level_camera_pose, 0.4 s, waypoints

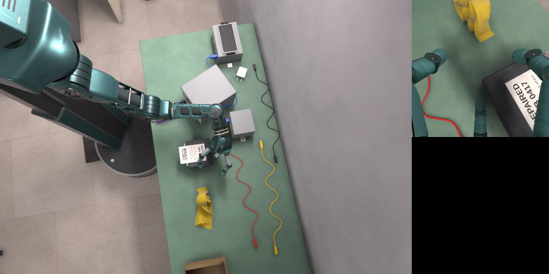R 32 1169 109, -24 71 -67, -70 35 63, 100, tips 0 -58 152, 50 29 153, -50 29 153. Base. Camera 1253, 0 98 19, 100 0 0
R508792277476571433430535563100t500500500i500500500m500500500 B500500500

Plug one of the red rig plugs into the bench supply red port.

R504793278477571433430535562100i499500500m501500500
